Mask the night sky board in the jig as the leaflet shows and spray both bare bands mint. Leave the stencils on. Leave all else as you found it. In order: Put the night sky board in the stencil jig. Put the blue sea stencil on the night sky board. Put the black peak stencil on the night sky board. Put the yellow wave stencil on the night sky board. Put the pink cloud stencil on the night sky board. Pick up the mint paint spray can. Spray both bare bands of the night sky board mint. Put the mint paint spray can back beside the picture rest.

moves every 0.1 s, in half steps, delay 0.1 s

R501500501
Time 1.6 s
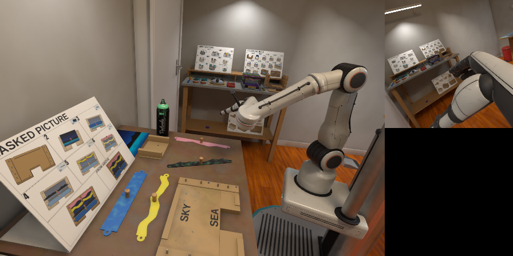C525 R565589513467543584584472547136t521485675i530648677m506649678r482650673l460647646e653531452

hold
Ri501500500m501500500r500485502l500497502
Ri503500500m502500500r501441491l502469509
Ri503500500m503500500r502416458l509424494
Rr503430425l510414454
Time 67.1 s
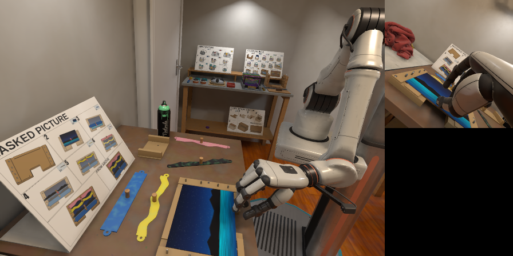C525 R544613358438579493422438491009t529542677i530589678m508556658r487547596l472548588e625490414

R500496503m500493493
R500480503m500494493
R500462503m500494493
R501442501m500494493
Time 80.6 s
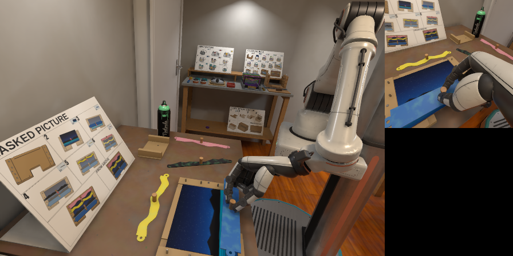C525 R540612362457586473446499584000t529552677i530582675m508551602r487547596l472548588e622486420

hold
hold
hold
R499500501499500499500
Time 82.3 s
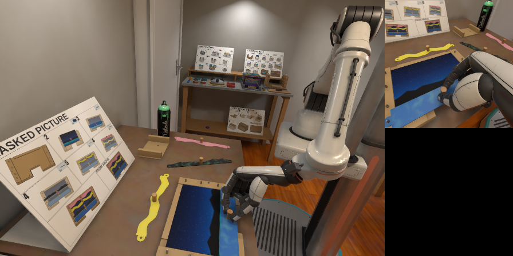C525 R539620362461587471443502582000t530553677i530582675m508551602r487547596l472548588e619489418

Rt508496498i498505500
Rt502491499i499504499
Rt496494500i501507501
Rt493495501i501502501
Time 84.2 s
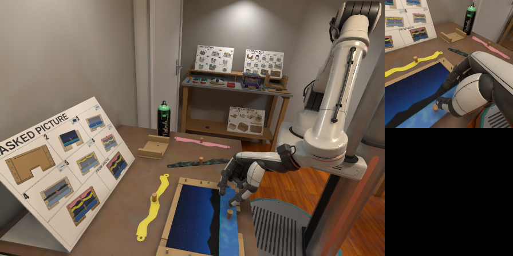C525 R536612373456587479459502591008t529542677i530590678m508551602r487547596l472548588e619485423

R482492589503548500500
R482492589503548500500
R481490590503550500500
R479490591503550500500
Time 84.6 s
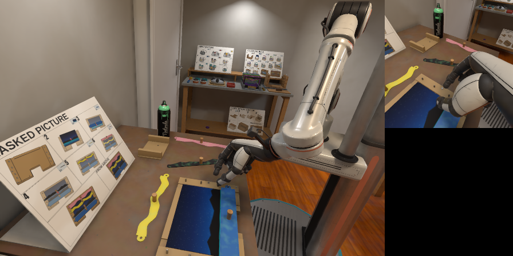C525 R532610393452587496494502600007t529542677i530590678m508551602r487547596l472548588e614486425

R478492590501548501500
R476492591501550501500
R479490591503550500500
R478492590503548500500
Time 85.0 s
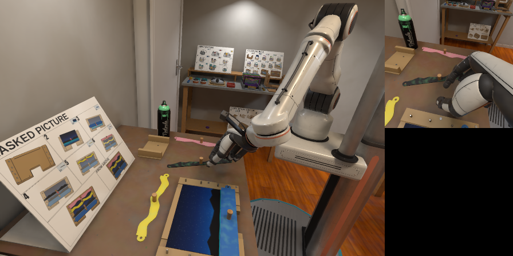C525 R528608413453587514531501595007t529542677i530590678m508551602r487547596l472548588e607487429

R478498587503546500500
R481518570501536501500
R488544539501520501500
R495558515
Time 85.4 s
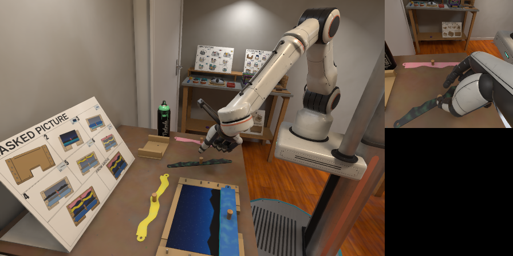C525 R523608432460587529560500580007t529542677i530590678m508551602r487547596l472548588e598491433

R497554506
R498536504
hold
R501500501
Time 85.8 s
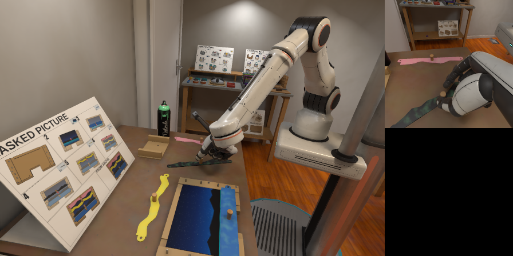C525 R522620434461587531562500578007t529542677i530590678m508551602r487547596l472548588e592497430

hold
hold
R501510501
R503520503
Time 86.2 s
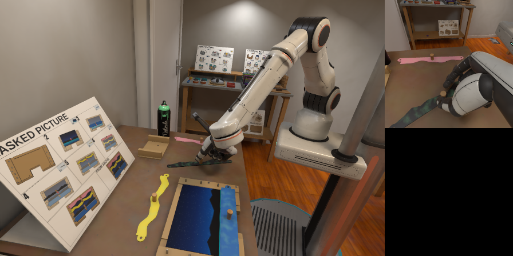C525 R522620434461587531562500578007t529542677i530590678m508551602r487547596l472548588e592497430

R504526504
R504522504
R503512503
hold
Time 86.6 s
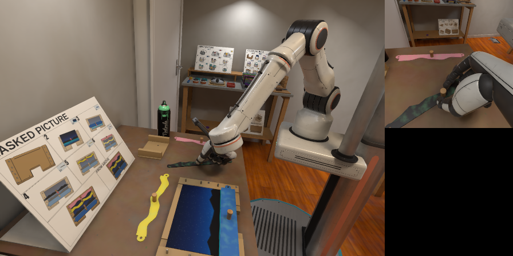C525 R522625435461587531562500578007t529542677i530590678m508551602r487547596l472548588e590499429

hold
Rt499509500i501495500
Ri501490497
Rt499509500i500490497
Ri499490497
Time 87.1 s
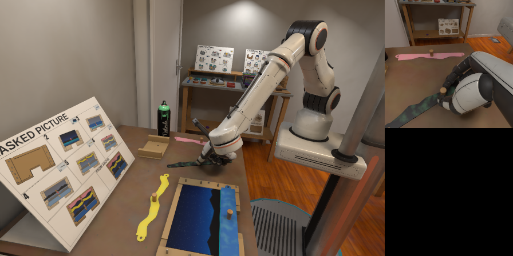C525 R522625435461587531562500579000t528548677i530585678m508551602r487547596l472548588e590499429

Rt500506499i499491496
Rt501510497i500491496
Rt501514496
Rt503516495
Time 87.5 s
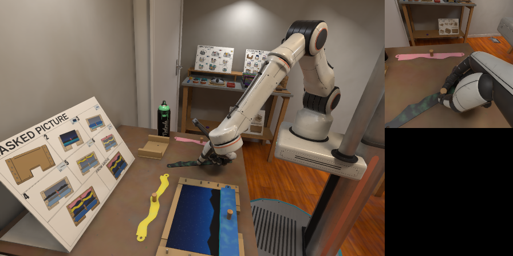C525 R522625435461587531562500579000t528549678i530580675m508551602r487547596l472548588e590499429

Rt503518495
hold
hold
hold
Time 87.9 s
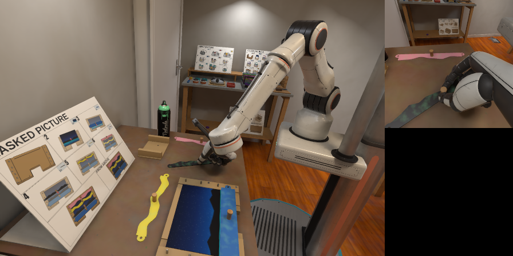C525 R522625435461587531562500579000t529553677i531583676m508551602r487547596l472548588e590499429

R501474501
R501448499
R505436485500494500500
R509444466500484500500
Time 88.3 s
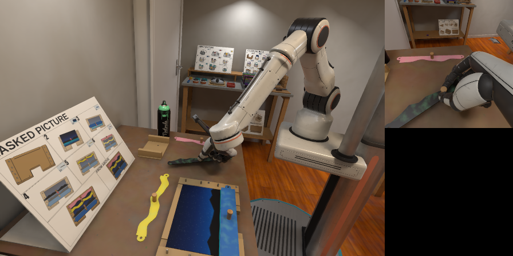C525 R522620434461587531562500579000t529554677i531583676m508551602r487547596l472548588e592497431

R511464445500474500500
R512482431501466501500
R513490427501464501500
R515492425500464500500
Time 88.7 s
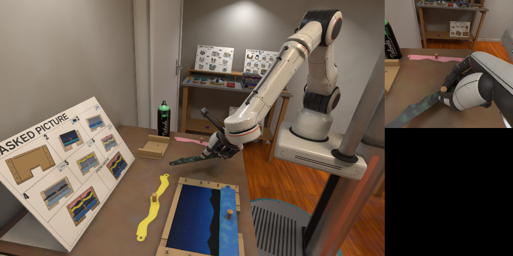C525 R524612423456587523546500589000t529554677i531583676m508551602r487547596l472548588e600491429

R513492427500464500500
R512490425499462501500
R513490427499462501500
R513490427500462500500
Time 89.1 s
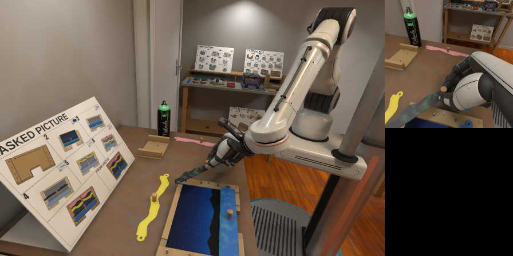C525 R526610405451587510520500598000t529554677i531583676m508551602r487547596l472548588e607490425

R510490427500464500500
R510490427497464500500
R510492427497462500500
R510492427499462501500
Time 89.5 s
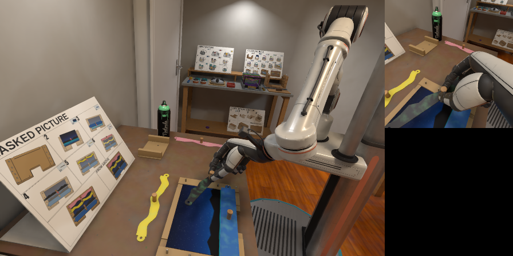C525 R528609388451587496492500600000t529554677i531583676m508551602r487547596l472548588e613488422

R510492427500464500500
R510492430500464500500
R509504437497466500500
R508520448497472500500
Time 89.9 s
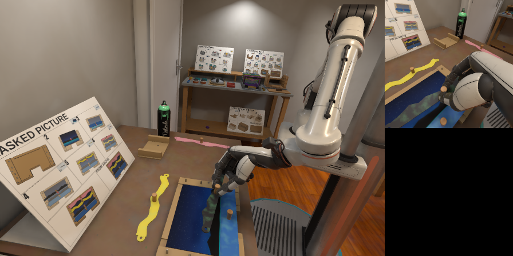C525 R530607371454587483465499594000t529554677i531583676m508551602r487547596l472548588e617488421

R505534470497484500500
R502540493
R500526503
hold
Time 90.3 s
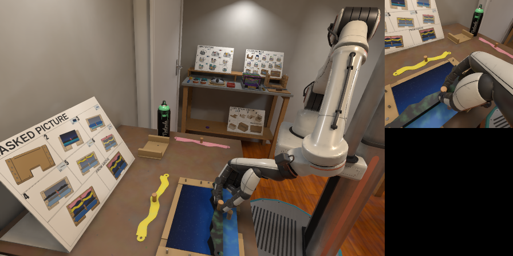C525 R532614363456587477453500588000t529554677i531583676m508551602r487547596l472548588e617490417

hold
hold
hold
R499500501
R497500503
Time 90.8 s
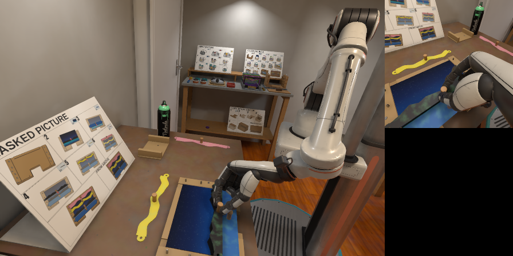C525 R532615363456587476453501588000t529554677i531583676m508551602r487547596l472548588e616490417

hold
hold
hold
R499508501503500497500
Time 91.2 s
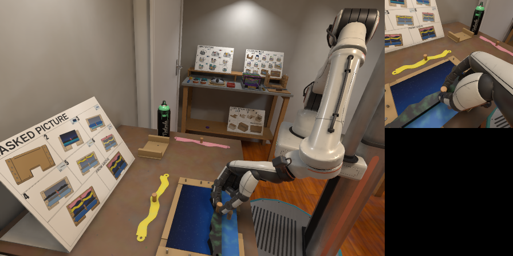C525 R531615363456587476453501588000t529554677i531583676m508551602r487547596l472548588e616491417

R496518501506500494500
R496522501
R500518503
R501510504
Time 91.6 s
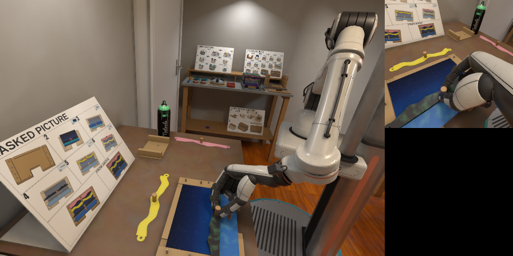C525 R530619363459589479453499588000t529554677i531583676m508551602r487547596l472548588e614493415

hold
R501500501
hold
hold
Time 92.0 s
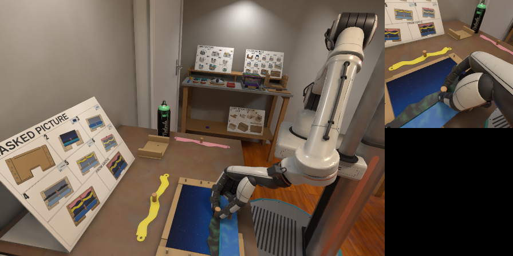C525 R531620363459588478453499588000t529554677i531583676m508551602r487547596l472548588e614493415

hold
Rt506494499i499504500
Rt509496498
Rt511495498i499505500
Rt503492499i500504499
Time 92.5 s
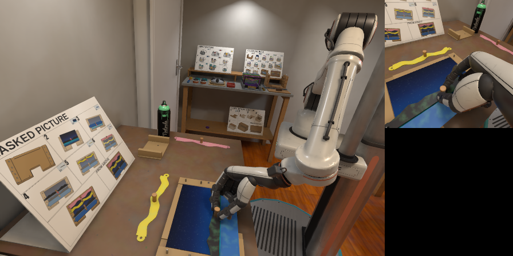C525 R531620363459588478453499588000t534551676i531586676m508551602r487547596l472548588e614494415

Rt494491501i500505500
Rt491494501i500502501
Rt492498502i500497501
hold
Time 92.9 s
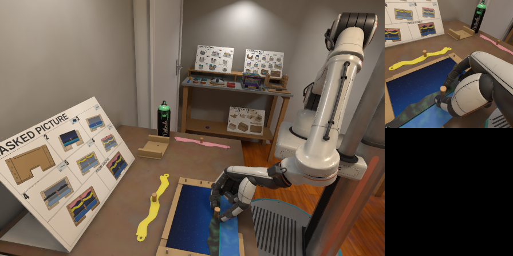C525 R531620363459588478453499588008t533542676i530591676m508551602r487547596l472548588e614494415

Ri500498501
Ri499501501
Rt498500499i500502501
hold
R500494503
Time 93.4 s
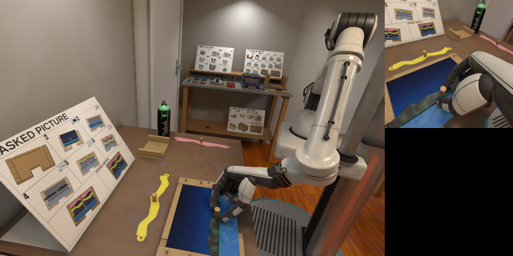C525 R531620363459588478453500588007t529542677i530589678m508551602r487547596l472548588e614493415

R500476503t501500500
R493456504
R466454516
R436468531499498501500
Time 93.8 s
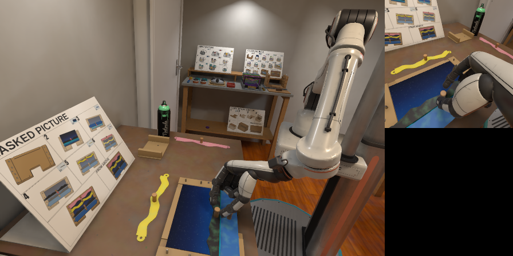C525 R529614364459588478453500588007t529542677i530589678m508551602r487547596l472548588e615491417

R415478539499494501500
R411482540499494501500
R410482541497496503500
R410482541498496504500
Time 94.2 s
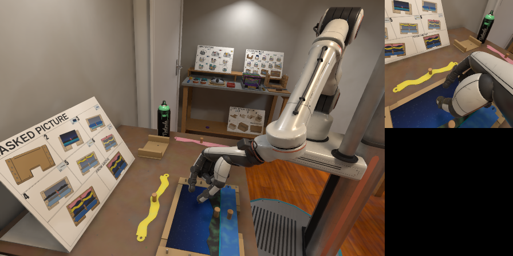C525 R511610372459588476450500587007t529542677i530589678m508551602r487547596l472548588e610490423

R410484541498494504500
R413484539498494504500
R415490539498496504500
R424500533498496504500
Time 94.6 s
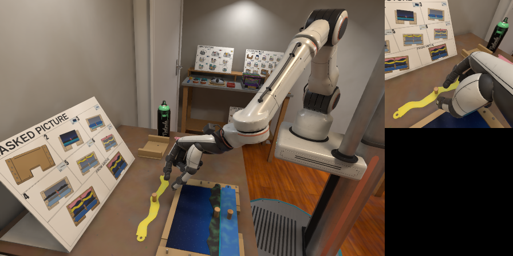C525 R491607380459587473446501584007t529542677i530589678m508551602r487547596l472548588e602491428

R454528519
R482550504
R496556496
R499546496
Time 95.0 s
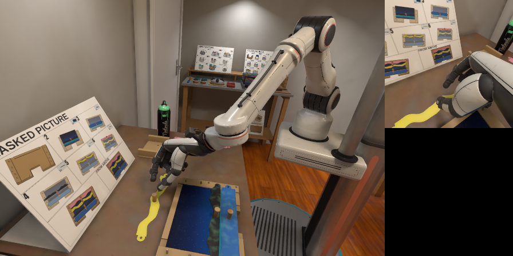C525 R482615383459587472445501583007t529542677i530590678m508551602r487547596l472548588e595496428

R501526499
hold
hold
hold
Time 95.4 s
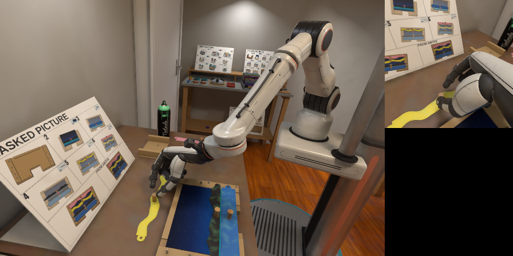C525 R482619383458587472445500584007t529542677i530590678m508551602r487547596l472548588e593500426

R500498500
hold
R500506500
R499518499
R496528498
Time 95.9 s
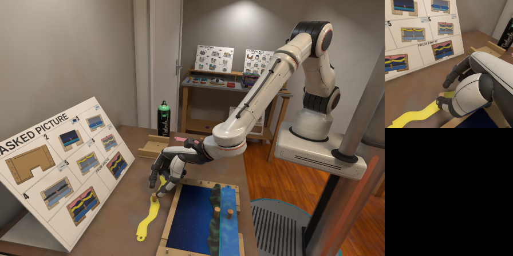C525 R481620382458587472445500584007t529542677i530590678m508551602r487547596l472548588e592500425

R494528497
R496520498
R500506500
hold
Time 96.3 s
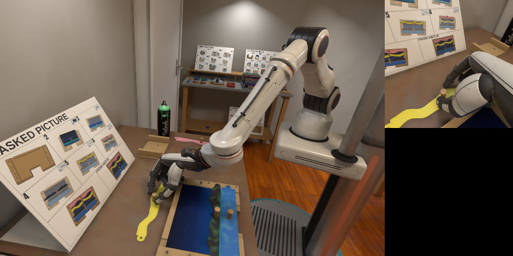C525 R480626381458587472445500583007t529542677i530590678m508551602r487547596l472548588e590504424

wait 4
R503498500
hold
hold
hold
Rt499507501i500491497
hold
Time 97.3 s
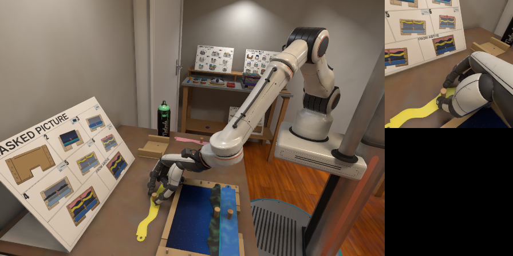C525 R480626381458587472445500584007t529542677i530590678m508551602r487547596l472548588e590504423

Rt499508500i500491497
Rt500507499i500493498
Rt500512498
Rt499514497
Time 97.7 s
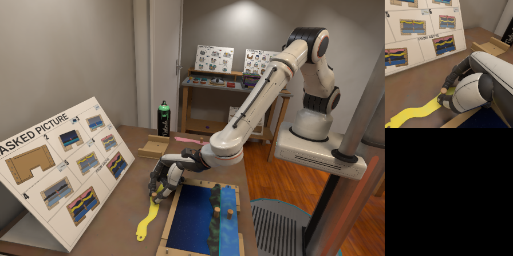C525 R480626381458587472445500584000t528549678i531581675m508551602r487547596l472548588e590504423

Rt501514497i499494499
Rt503515496
Rt503515495
Rt502513496i499491497
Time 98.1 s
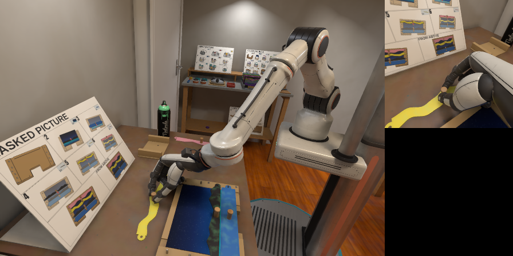C525 R480626381458587472445500584000t529553678i531583677m508551602r487547596l472548588e590504423

hold
hold
R501474501
R504452502
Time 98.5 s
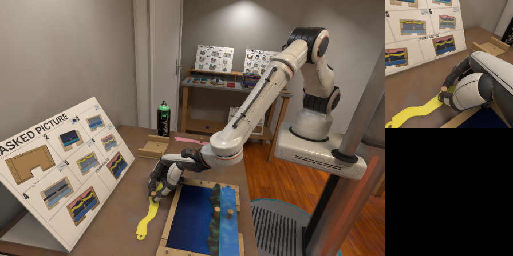C525 R480626381458587472445500584000t529554677i530584677m508551602r487547596l472548588e590504423

R511436497
R521438491
R550452477
R577470465
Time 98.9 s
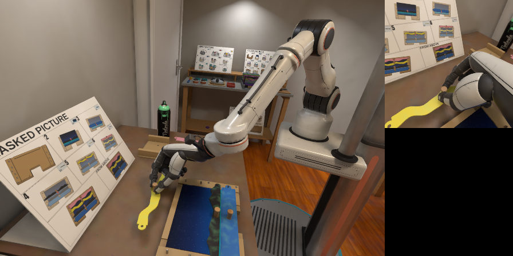C525 R482614380458586472445500584000t529554677i530584677m508551602r487547596l472548588e594498426

R589480460500502500500
R589482460
R589482460501502499500
R583484463
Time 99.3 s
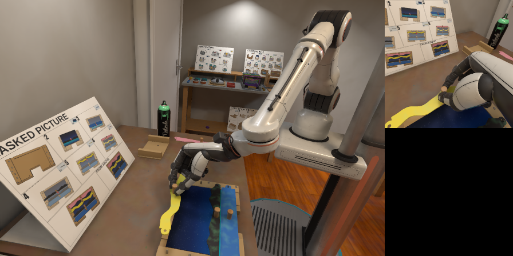C525 R500609372458586472446500584000t529554677i530584677m508551602r487547596l472548588e604491424

R563502471500502497500
R539524483
R517538492
R506538500
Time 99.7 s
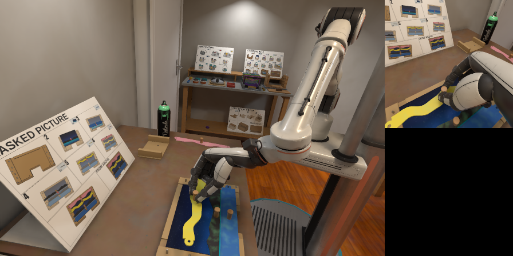C525 R514610366458587474447500585000t529554677i530584677m508551602r487547596l472548588e610490421

R501522501
hold
hold
hold
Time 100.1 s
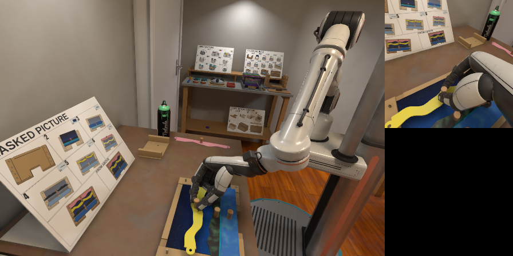C525 R514615366458587474447500585000t529554677i530584677m508551602r487547596l472548588e609492419

R499510501501498499500
R496522501
R496524501500498497500
R499518501
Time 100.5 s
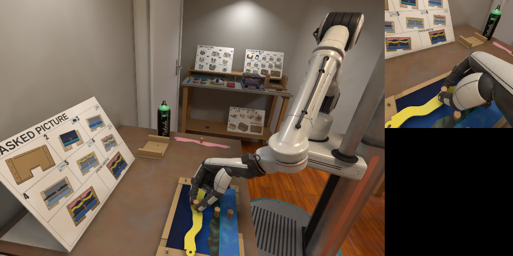C525 R514618366459587474446500584000t529554677i530584677m508551602r487547596l472548588e608494418

R500508503
hold
hold
hold
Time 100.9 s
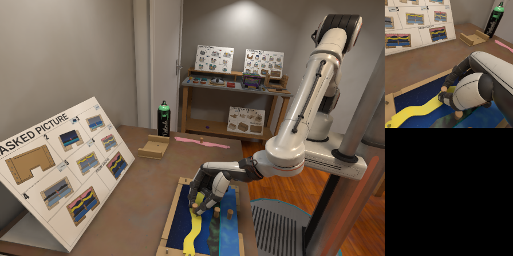C525 R514620366460588473446501584000t529554677i530584677m508551602r487547596l472548588e607495418

Rt506494499i500504500
Rt509496498i499505500
Rt511495498
Rt503492499i499505499
Rt494491501i500503500
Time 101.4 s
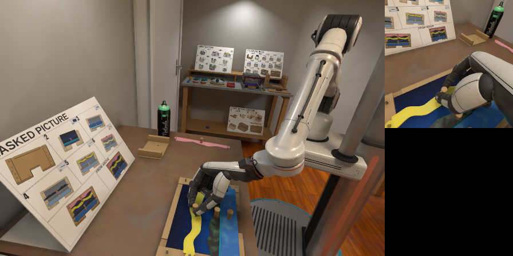C525 R514620366460588473446501584000t538550675i530588677m508551602r487547596l472548588e607495418

Rt491494502i501501501
Rt492498501i501498500
Rt496500501i500498501
hold
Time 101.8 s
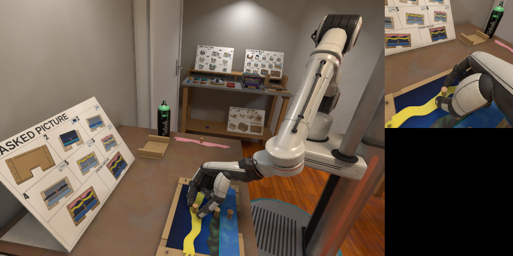C525 R514620366460588473446501584008t531542677i530590677m508551602r487547596l472548588e607495418

hold
hold
hold
R503476506500502500500
R504454518500506500500
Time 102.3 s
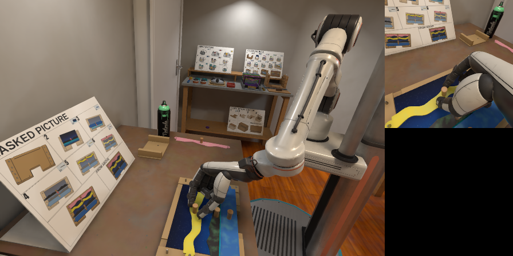C525 R514620366460588474446501584007t529542677i530589678m508551602r487547596l472548588e607495418

R507456548500520500500
R508474578500534497500
R510486592499540496500
R510490598499542496500
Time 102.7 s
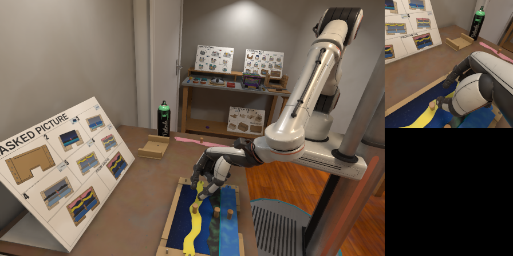C525 R515612378457588481462502592007t529542677i530589678m508551602r487547596l472548588e609490422

R510494601500544497500
R510494601502546496500
R510494601500546494500
R510492601500544494500
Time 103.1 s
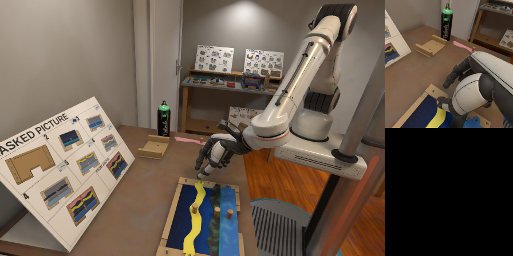C525 R517610400455589494494503600007t529542677i530589678m508551602r487547596l472548588e608487428

R510492601502544496500
R510494601502544496500
R509494602502544496500
R507492601502544496500
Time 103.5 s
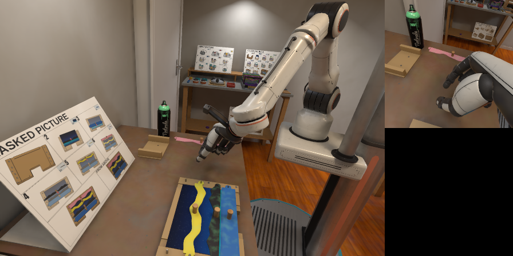C525 R519609422458590508526504597007t529542677i530589678m508551602r487547596l472548588e605486434

R507492601499546496500
R507494601499546496500
R507494603502544496500
R509492602502544496500
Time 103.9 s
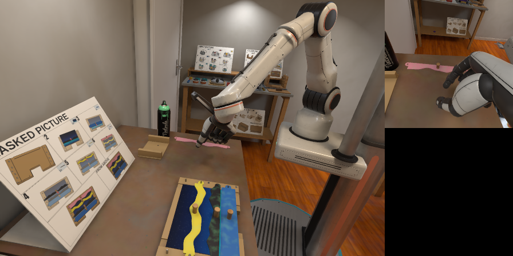C525 R521607445465592520556503583007t529542677i530589678m508551602r487547596l472548588e600485441

R507492601502544496500
R507494601502544496500
R507498601500542497500
R507508592500538497500
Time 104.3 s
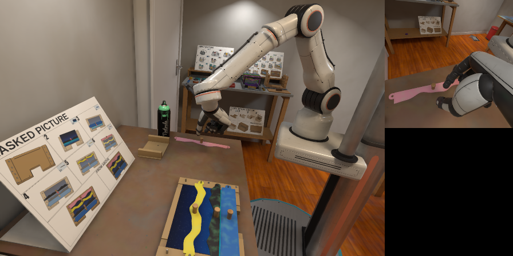C525 R523606467476593529580501560007t529542677i530589678m508551602r487547596l472548588e595486450

R504532562500526497500
R499554531501512499500
R501558513
R501546504
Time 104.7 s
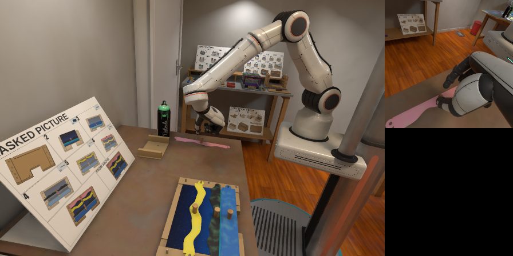C525 R524615479483593532589500546007t529542677i530589678m508551602r487547596l472548588e587491456

R501524501
hold
hold
hold
